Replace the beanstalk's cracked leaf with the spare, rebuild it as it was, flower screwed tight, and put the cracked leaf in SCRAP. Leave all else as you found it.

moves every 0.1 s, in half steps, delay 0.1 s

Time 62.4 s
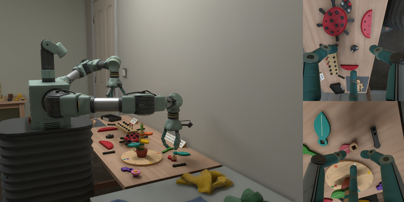C508 R528603589501600500449500414039t500472646i524513646m476514646e491537528 L443562668500600500447500415081t500548647i542476646m458476647e386512710

R426370512500468502500i501501500e489430489
R414378512500468502500e487426490
R404388513500468500500
R394398514500468500500
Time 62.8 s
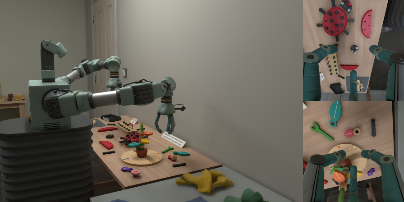C508 R518586591500600500463500407040t500471646i524514647m476514646e490528526 L443563668500600500448500415081t500548647i542476646m458476647e386512709

R381414517500468500500
R375434518500468502500
R381472519498468502500
R398512515498468502500
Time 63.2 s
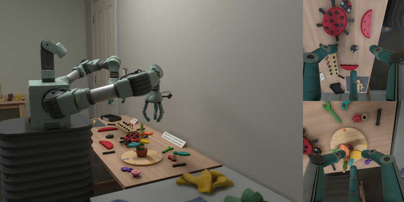C508 R499571594500600500482501402041t500471646i525514647m476514646e487518525 L442562668500600500447500415081t500548647i542476646m458476647e386512709

R430556510500474500500
R459588505500480500500
R482602500
R492602499
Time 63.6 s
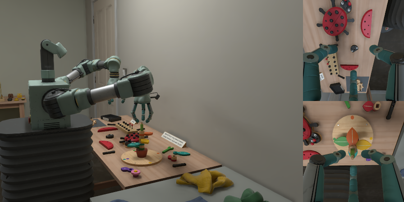C508 R488579596501600500496500400041t500471646i525514647m476514646e489524526 L442563668500600500447500415081t500548647i542476646m458476647e386512709

R496584498
R496560498
R498534498
hold
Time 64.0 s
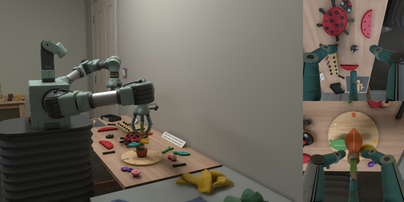C508 R488592596500600500497500400041t500471646i525514647m476514646e490531526 L443563668500600500447500415081t500548647i542476646m458476647e386512709

hold
Rt500504500i497498500m503498500
Rt500510500i491495500m504498500
hold
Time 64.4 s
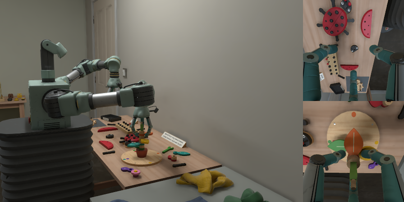C508 R488593596501600500497500400040t500472646i524514647m476514646e490532526 L443562668500600500447500415081t500548647i542476646m458476647e386512709

Rt500505500i496497500m504498500
Rt500499500m504498500
Rm504498500
Rt500504499i495497498m503498499
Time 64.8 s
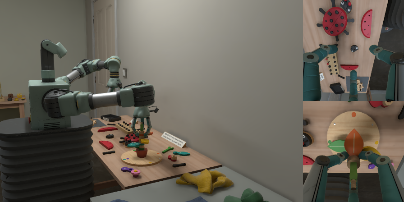C508 R488593596500600500497500400028t500478647i519511647m481511647e490532526 L443563668500600500448500415081t500548647i542476646m458476647e386512709

Rt500510496i488493494m509495495
Rt500513495i485492493m512493494
Rt500509496i489494495m509495495
hold
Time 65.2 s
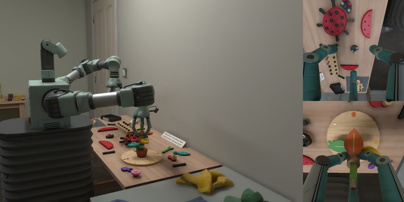C508 R488593596500600500497500400025t500480646i517510646m482510646e490532526 L443563668500600500447500415081t500548647i542476646m458476647e386512709

Ri489493495
Rm510495496
Rt500509496m510494495
hold
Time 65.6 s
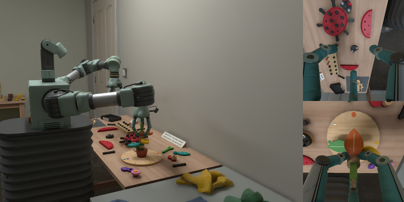C508 R488593596500600500497500400025t500480646i517510646m482511646e490532526 L443563668500600500447500415081t500548647i542476646m458476647e386512709

R496494500i488493494
R498476500
R498454500
R498432498
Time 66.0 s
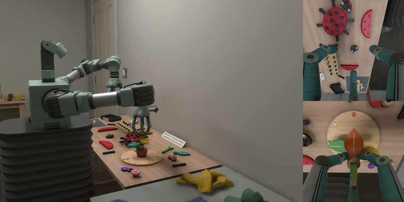C508 R488592596500600500497500400024t500480646i517510646m482510646e490531526 L443563668500600500447500415081t500548647i542476646m458476647e386512709

R498418498
R496412498
R498410498500498502500
R499402490500492502500
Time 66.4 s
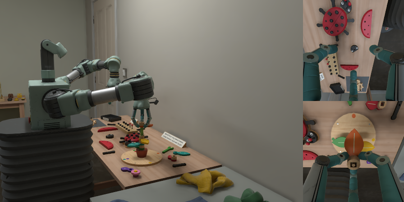C508 R488579596500600500497500400024t500480646i517511646m482510646e489522526 L443562668500600500447500415081t500548647i542476646m458476647e386512709

R503402476500482500500
R510426449500476500500
R517462421500472500500
R524514398500470500500i488492494m511495495
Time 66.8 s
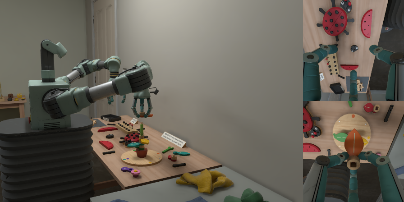C508 R489567592500600500506500400024t500480646i517511646m482510646e486515523 L442563668500600500447500415081t500548647i542476646m458476647e386512709

R525554386500468500500
R525584388500468500500
R524600392500468500500
R521610402500470500500
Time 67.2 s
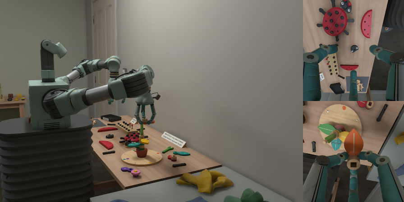C508 R493575575500600500522500403024t500480646i517510646m483511646e484519508 L443562668500600500447500415081t500548647i542476646m458476647e386512709

R519616407500470500500
R516622413500470500500
R515626419500468500500
R514632427500468500500
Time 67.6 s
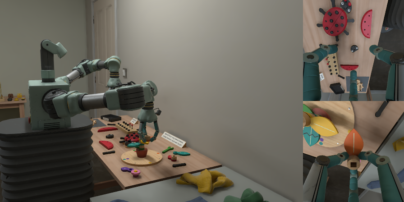C508 R496593561500600500538500407024t500480646i517510646m483511646e482529494 L443562668500600500447500415081t500548647i542476646m458476647e386512709

R511634437500468500500
R510632451500468498500
R506624464500472498500
R502598480500478498500t500510496i486492493
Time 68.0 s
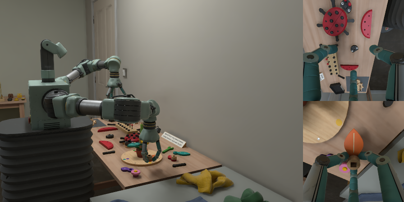C508 R499614552500600500553500415024t500480646i517510646m483511646e479539486 L443562668500600500447500415081t500548647i542476646m458476647e386512709

R499568490t500508497i489494495m509495496
R498536496t500503499i496498499m503498499
Rt500499500i501500500m499500500
Rt500498500i502501500m498501500
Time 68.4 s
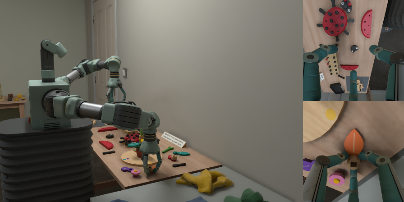C508 R499625550500600500560500420025t500480646i518511647m482511646e478546485 L443562668500600500447500415081t500548647i542476646m458476647e386512709

R496500500t500497500i503501500m498502500
Rt500496500i504502500m497502500
Rt500493500i507504500m495503500
Rt500492500i508504500m494503500
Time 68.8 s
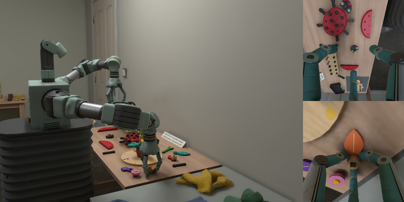C508 R499625550500600500560500420031t500477646i520512646m479513646e478546485 L443562668500600500447500415081t500548647i542476646m458476647e386512709

Rt500492501i508504501m494503501
Ri506503501m495502501
Rm497501501
Rt500503499i496498499m503498499
Rt500508498i491494497m509495497
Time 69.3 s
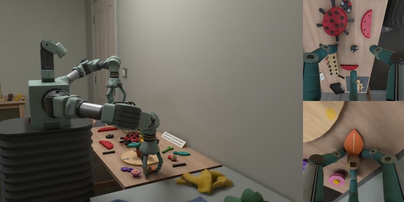C508 R499625550500600500560500420045t500469647i527515646m474515646e478546485 L443562668500600500447500415081t500548647i542476646m458476647e386512709

Rt500511497i486492496m513493496
Ri490494497m510494497
Rt500495502i505503503m494503503
Rt500493502i509505503m491505503
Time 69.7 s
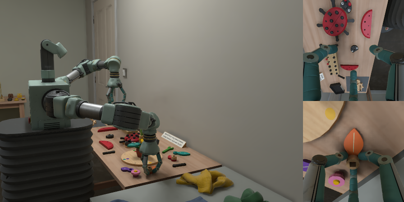C508 R499626550500600500560500420026t500477645i518510644m483510644e478546485 L443563668500600500447500415081t500548647i542476646m458476647e386512709

Rt500492502i509506503m490506503
Rt500494502m494504502
R498488500t500496501i504503501m496502501
R498468500i503502501m497502501
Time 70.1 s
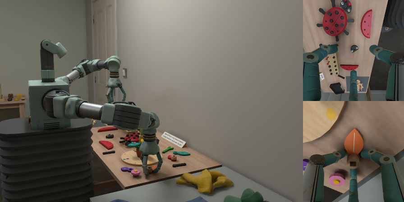C508 R499625550500600500560500420042t500470647i525514647m475514646e478546485 L442562668500600500447500415081t500548647i542476646m458476647e386512709

R498436504500502500500t500499500i501500500
R496402514500504500500t500502500i499499500m501499500
R491380527500506500500t500503499i498499499
R487368541500506500500m502498499
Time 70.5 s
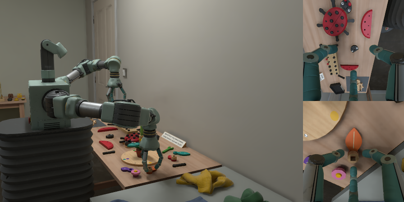C508 R499618550500600500559500419047t500468647i527516647m473516647e478543485 L443562668500600500447500415081t500548647i542476646m458476647e386512709

R484366557500506500500
R482366566500506500500i499499500
R479370576500506500500
R476374584500508500500
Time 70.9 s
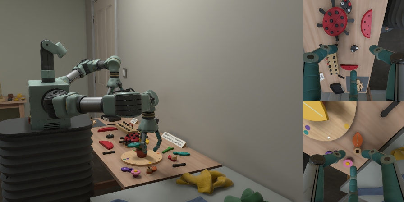C508 R497596559500600501556500417042t500471646i525515646m475514646e481531492 L443562668500600500447500415081t500548647i542476646m458476647e386512709

R474382590
R473388596498506502500
R472396604500506502500
R469406613500508500500
